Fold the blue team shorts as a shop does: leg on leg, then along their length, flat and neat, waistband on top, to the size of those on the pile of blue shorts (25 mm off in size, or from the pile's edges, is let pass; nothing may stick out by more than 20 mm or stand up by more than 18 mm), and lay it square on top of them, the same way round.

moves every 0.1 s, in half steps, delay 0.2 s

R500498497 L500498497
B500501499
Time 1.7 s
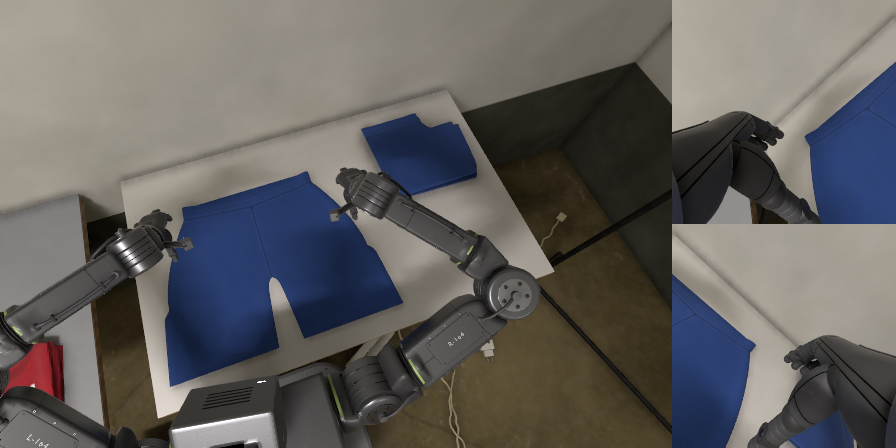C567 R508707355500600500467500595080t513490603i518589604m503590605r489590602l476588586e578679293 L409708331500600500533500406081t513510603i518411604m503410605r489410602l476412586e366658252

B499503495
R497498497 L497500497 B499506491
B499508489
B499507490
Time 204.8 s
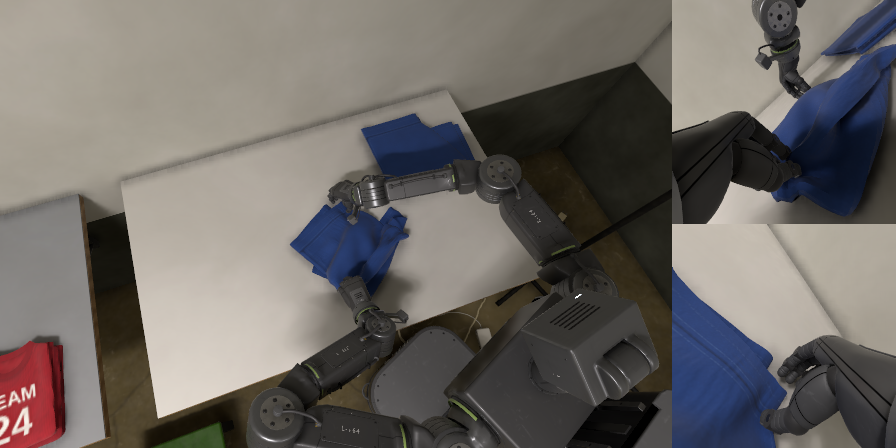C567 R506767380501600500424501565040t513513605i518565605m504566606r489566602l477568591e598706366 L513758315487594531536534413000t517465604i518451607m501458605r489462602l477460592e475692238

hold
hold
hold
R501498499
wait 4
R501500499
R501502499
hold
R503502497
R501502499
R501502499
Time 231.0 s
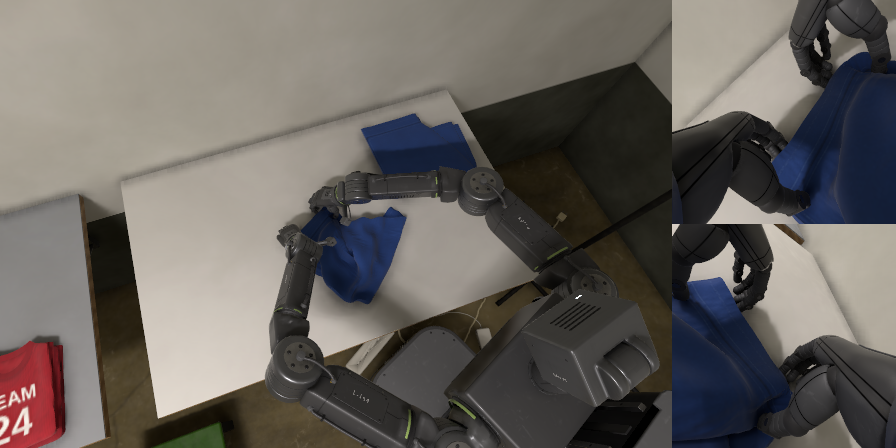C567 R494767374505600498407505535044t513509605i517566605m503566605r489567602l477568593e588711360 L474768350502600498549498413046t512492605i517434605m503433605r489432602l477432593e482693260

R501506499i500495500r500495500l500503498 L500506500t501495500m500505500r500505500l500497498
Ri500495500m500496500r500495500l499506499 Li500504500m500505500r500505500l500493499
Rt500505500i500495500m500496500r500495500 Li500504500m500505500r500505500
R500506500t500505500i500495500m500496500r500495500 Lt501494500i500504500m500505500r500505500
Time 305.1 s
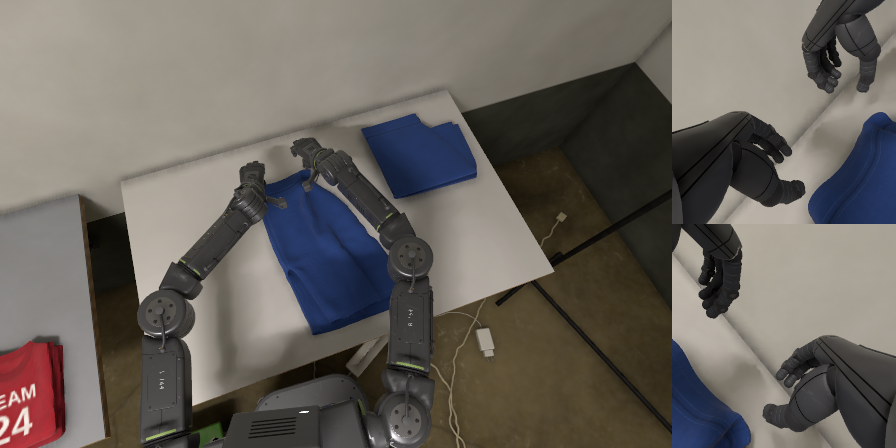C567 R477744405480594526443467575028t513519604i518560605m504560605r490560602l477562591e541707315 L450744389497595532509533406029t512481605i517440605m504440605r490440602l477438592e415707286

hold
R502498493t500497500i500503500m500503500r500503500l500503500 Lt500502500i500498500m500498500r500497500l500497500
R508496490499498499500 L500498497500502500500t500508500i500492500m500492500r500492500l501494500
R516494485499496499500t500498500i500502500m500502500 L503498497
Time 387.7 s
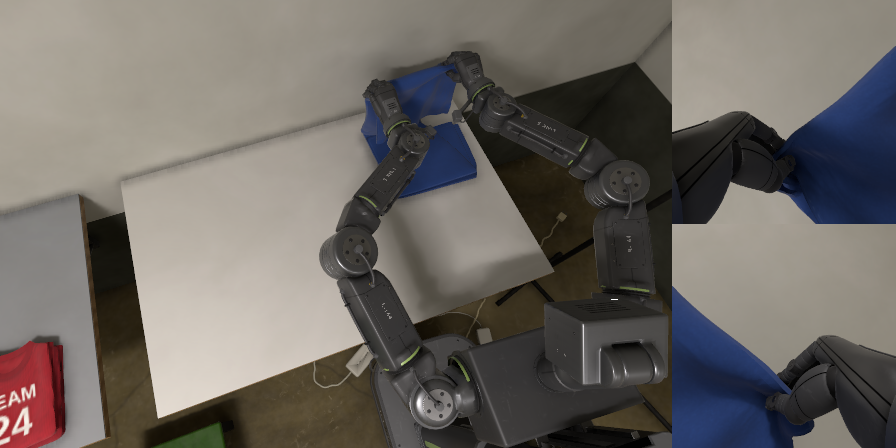C567 R573693444469561573476421556001t514527604i519542606m503540607r489540603l477540592e650685350 L528696422470561573523579444000t517456599i518444607m503450605r490457602l477454592e507683311

hold
hold
hold
hold
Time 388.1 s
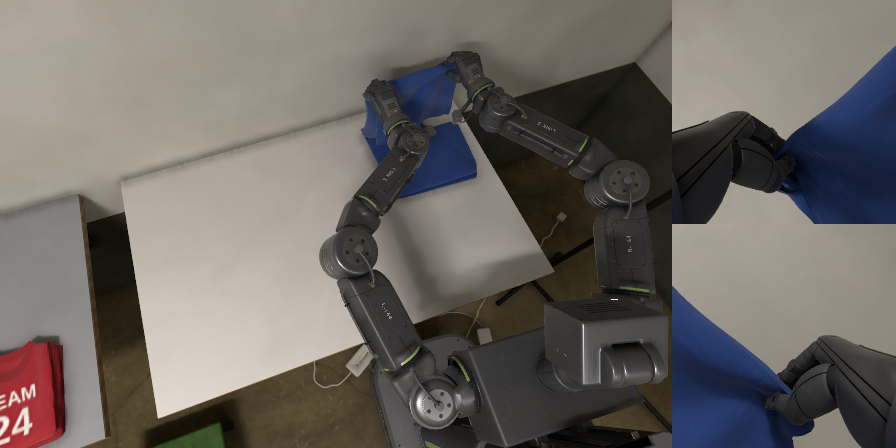C567 R573693444469561573476421556001t514527604i519542606m503540607r489540603l477540592e650685350 L528696422470561573523579444000t517456599i518444607m503450605r490457602l477454592e507683311

hold
hold
hold
hold
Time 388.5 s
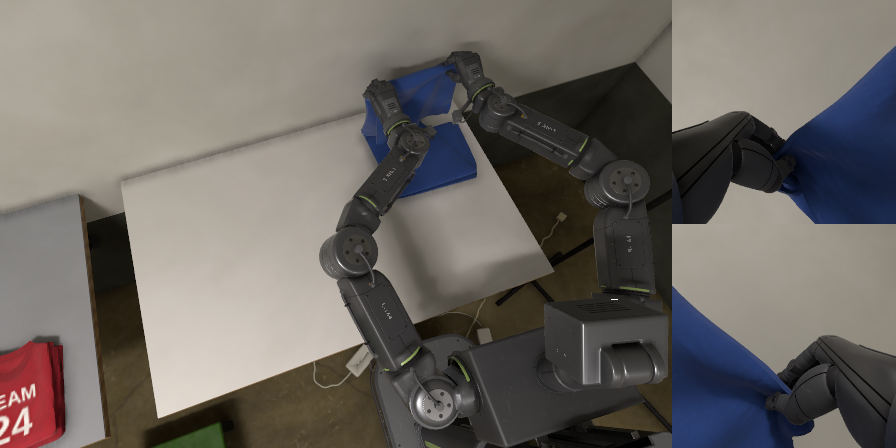C567 R573693444469561573476421556001t514527604i519542606m503540607r489540603l477540592e650685350 L528696422470561573523579444000t517456599i518444607m503450605r490457602l477454592e507683311

hold
hold
hold
hold
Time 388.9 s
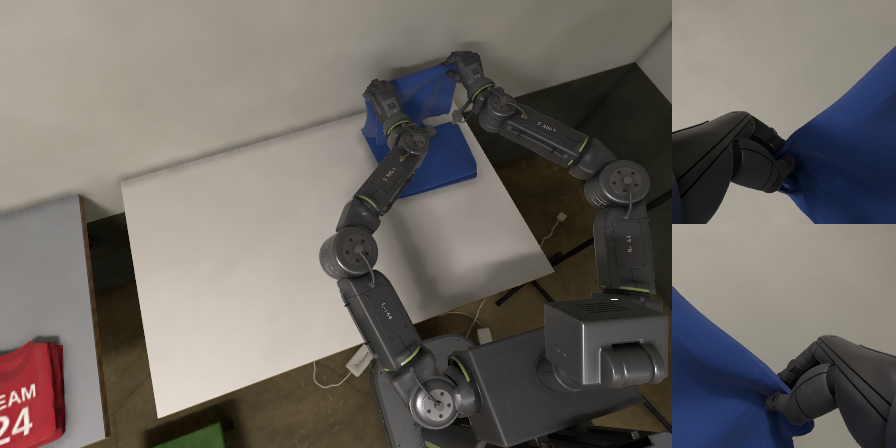C567 R573693444469561573476421556001t514527604i519542606m503540607r489540603l477540592e650685350 L528696422470561573523579444000t517456599i518444607m503450605r490457602l477454592e507683311

hold
hold
hold
hold
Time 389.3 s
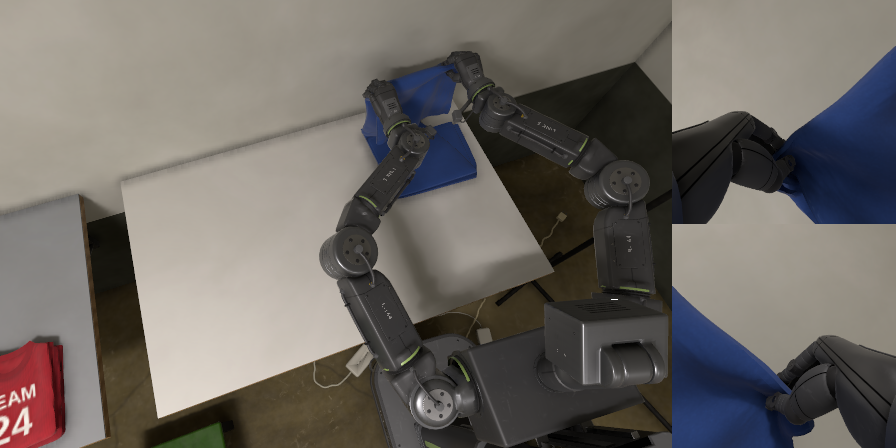C567 R573693444469561573476421556001t514527604i519542606m503540607r489540603l477540592e650685350 L528696422470561573523579444000t517456599i518444607m503450605r490457602l477454592e507683311

hold
hold
hold
hold
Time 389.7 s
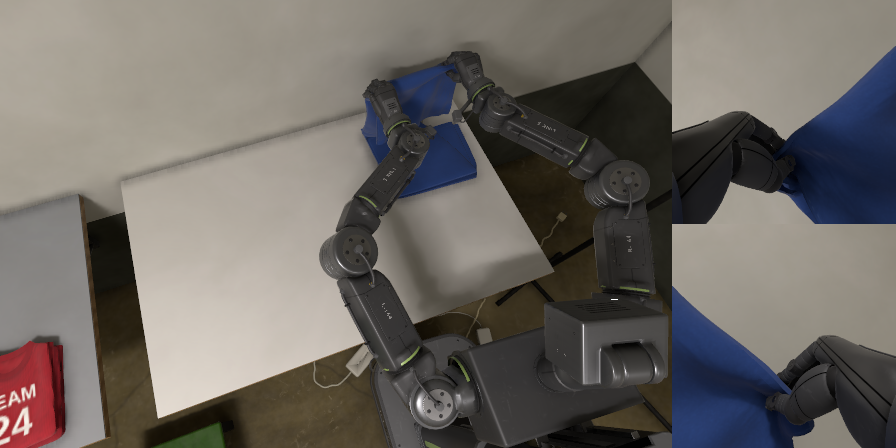C567 R573693444469561573476421556001t514527604i519542606m503540607r489540603l477540592e650685350 L528696422470561573523579444000t517456599i518444607m503450605r490457602l477454592e507683311

hold
hold
hold
hold
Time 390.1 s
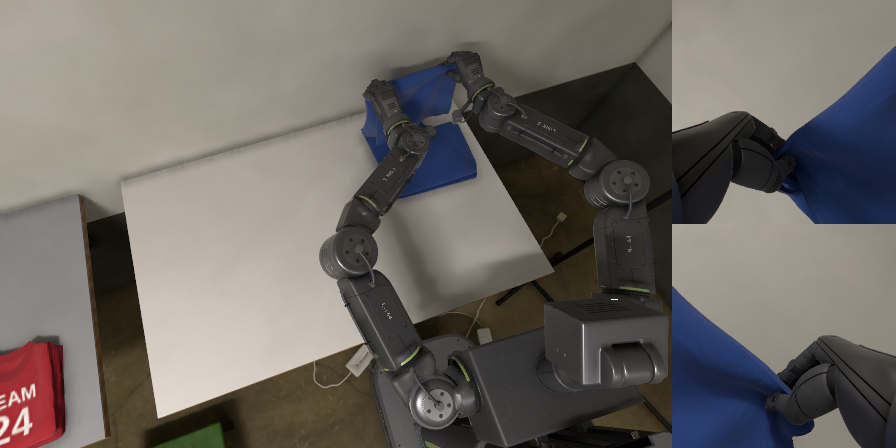C567 R573693444469561573476421556001t514527604i519542606m503540607r489540603l477540592e650685350 L528696422470561573523579444000t517456599i518444607m503450605r490457602l477454592e507683311

hold
hold
hold
hold
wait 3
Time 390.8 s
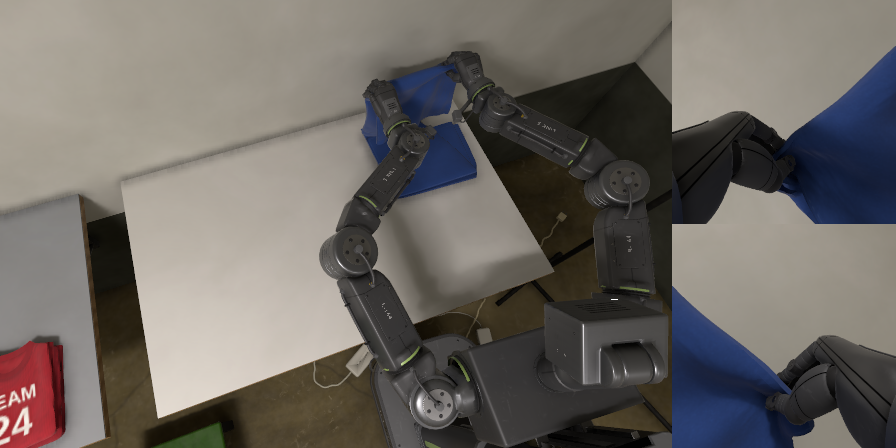C567 R573693444469561573476421556001t514527604i519542606m503540607r489540603l477540592e650685350 L528696422470561573523579444000t517456599i518444607m503450605r490457602l477454592e507683311

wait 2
B501499501
B505491504
B512480508
B517472511
B516474510
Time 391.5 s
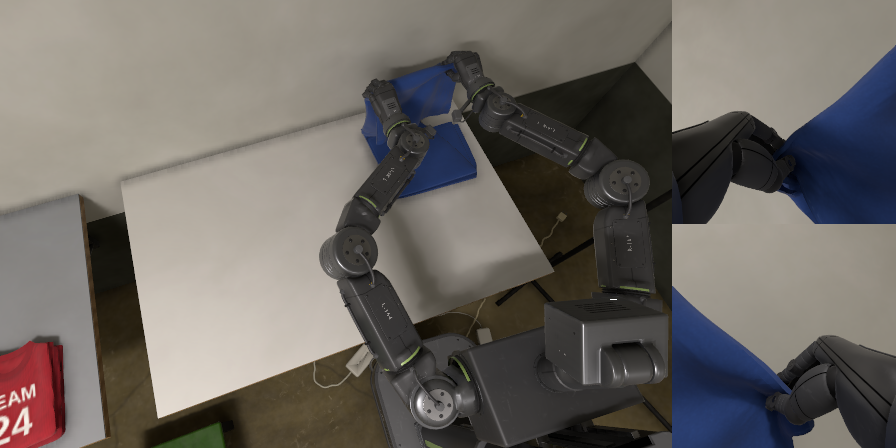C567 R573693444469561573475421556001t514527604i519542606m503540607r489540603l477540592e651685351 L527696423470561573524579444000t517456599i518444607m503450605r490457602l477454592e508683312

B509485506
hold
hold
hold
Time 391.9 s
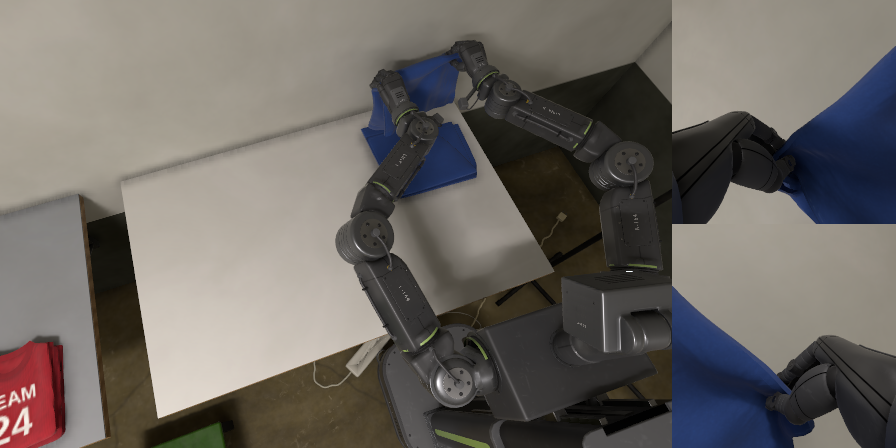C567 R577695454467562571475421556001t514527604i519542606m503540607r489540603l477540592e656685361 L533697432467561572524579444000t517456599i518444607m503450605r490457602l477454592e514683318

hold
hold
hold
hold
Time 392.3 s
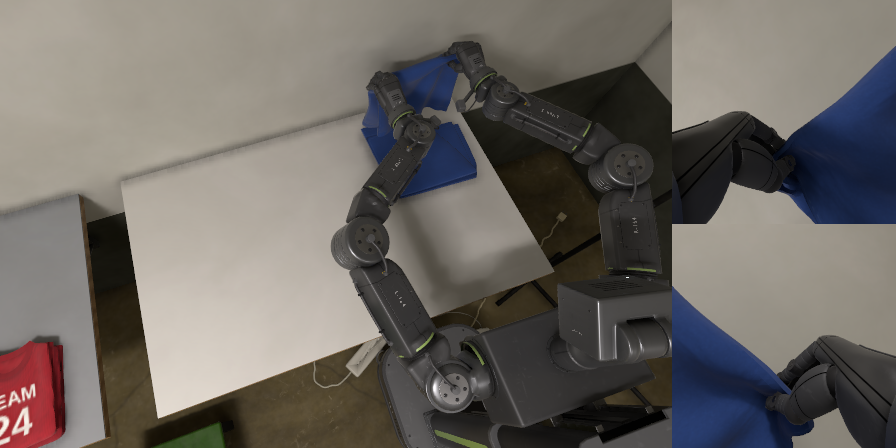C567 R575693451467561572474421555001t514527604i519542606m503540607r489540603l477540592e656685360 L530696429468561572525579445000t517456599i518444607m503450605r490457602l477454592e514683317

hold
hold
hold
hold
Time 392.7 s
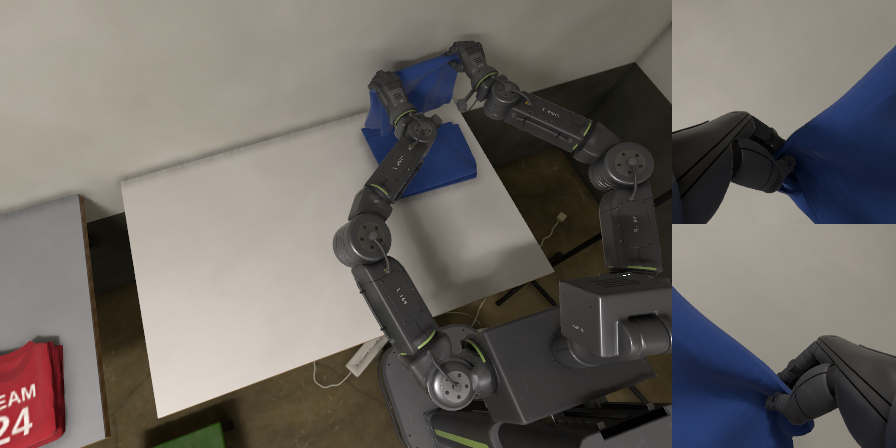C567 R575693452467561572474421555001t514527604i519542606m503540607r489540603l477540592e656685360 L531696429468561572525579444000t517456599i518444607m503450605r490457602l477454592e514683317

hold
hold
hold
hold
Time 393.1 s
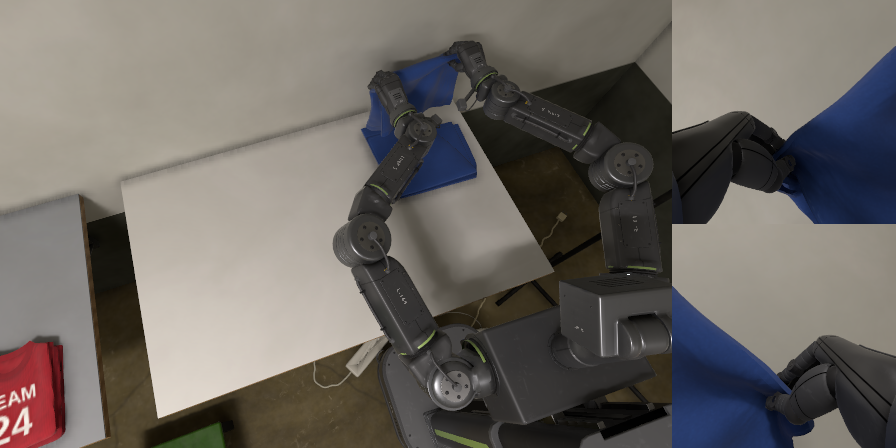C567 R576693452467561572474421555001t514527604i519542606m503540607r489540603l477540592e656685361 L531696429468561572525579444000t517456599i518444607m503450605r490457602l477454592e514683317

hold
hold
hold
hold
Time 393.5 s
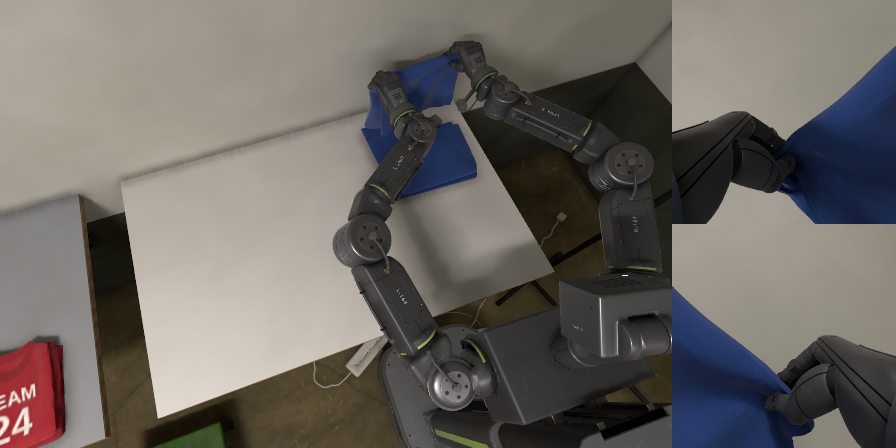C567 R576693452467561572474421555001t514527604i519542606m503540607r489540603l477540592e656685361 L531696429468561572525579444000t517456599i518444607m503450605r490457602l477454592e514683317

hold
hold
hold
hold
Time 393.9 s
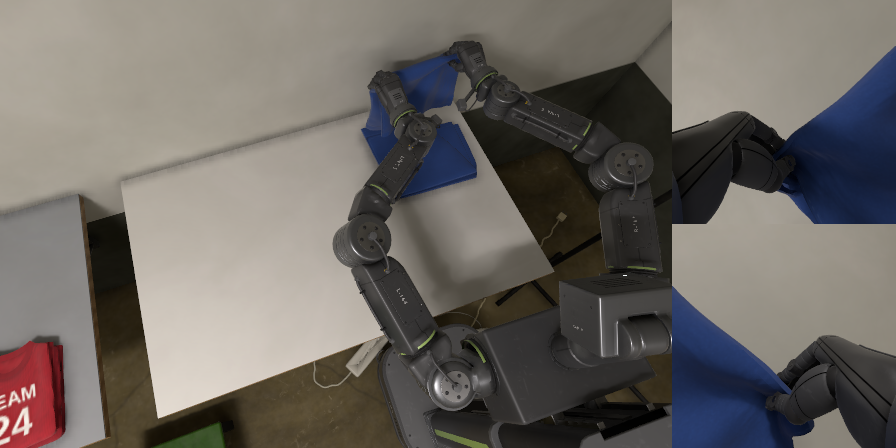C567 R576693452467561572474421555001t514527604i519542606m503540607r489540603l477540592e656685361 L531696429468561572525579444000t517456599i518444607m503450605r490457602l477454592e514683317

R501498499 L501498499
R503498500 L503498503
R504498502 L503498506
R507498505501502501500 L502498509503502500500
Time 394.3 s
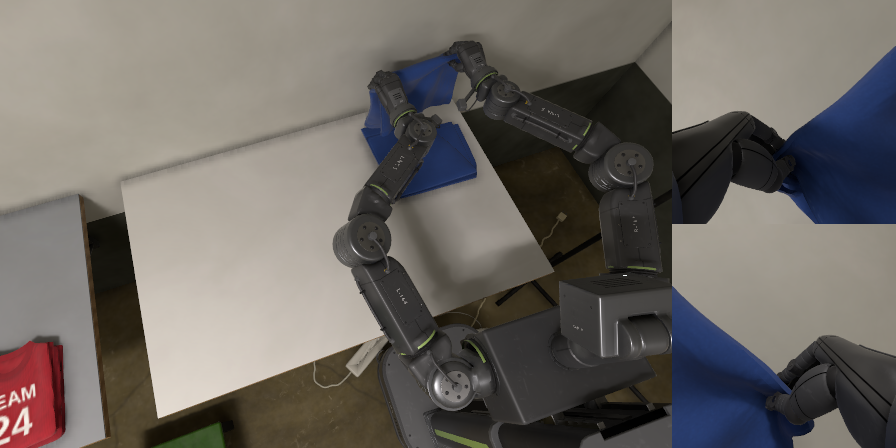C567 R576693452467561572474421555001t514527604i519542606m503540607r489540603l477540592e656685361 L531696429468561572525579444000t517456599i518444607m503450605r490457602l477454592e514683318

R507498507 L505498512
R508498509504502502500 L505498514504502502500
R509496510504502502500 L506498516503502503500
R511498512504504502500 L506498519504504502500
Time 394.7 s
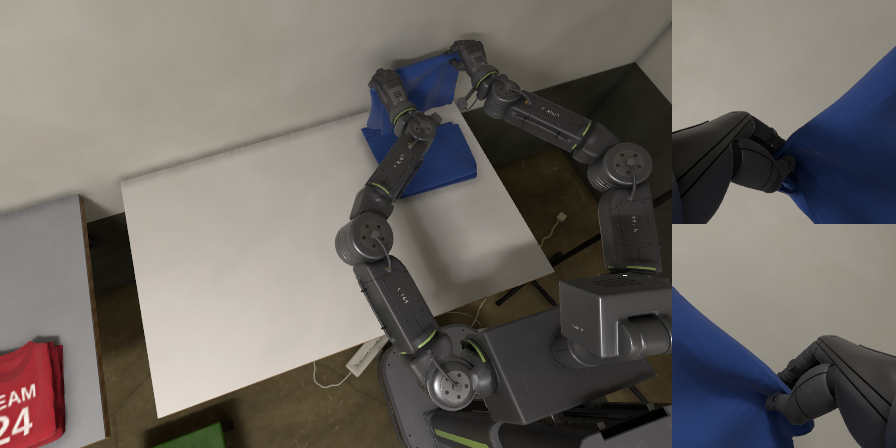C567 R576694454467561572475421555001t514527604i519542606m503540607r489540603l477540592e655686361 L531696432468561573525580445000t517456599i518444607m503450605r490457602l477454592e515684319

R509498513i495472483 L507500520503504500500
R509500516504504502500 L505500523503504500500
R510500518504506502500 L506500524504504502500
R510500518504506502500 L507500526504506502500
